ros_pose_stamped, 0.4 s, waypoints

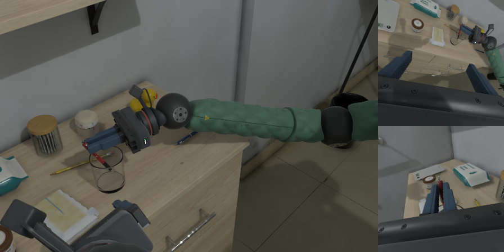R 808 485 139, 28 95 -10, 96 -28 1, 10. L 483 691 315, 75 -23 -61, -10 -96 25, 110. Camera 189 802 721, 55 -56 -62, -71 -70 0
right_pose: {position: {x: 0.8082, y: 0.4847, z: 0.1394}, orientation: {x: -0.590, y: -0.448, z: -0.540, w: 0.399}}
right_gripper: {position: 0.0105}
left_pose: {position: {x: 0.4831, y: 0.6911, z: 0.3154}, orientation: {x: 0.898, y: 0.008, z: 0.419, w: 0.134}}
left_gripper: {position: 0.1100}

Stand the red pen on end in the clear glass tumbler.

right_pose: {position: {x: 0.8066, y: 0.4798, z: 0.1207}, orientation: {x: -0.590, y: -0.448, z: -0.540, w: 0.399}}
right_gripper: {position: 0.0003}
left_pose: {position: {x: 0.4832, y: 0.6911, z: 0.3156}, orientation: {x: 0.898, y: 0.008, z: 0.420, w: 0.134}}
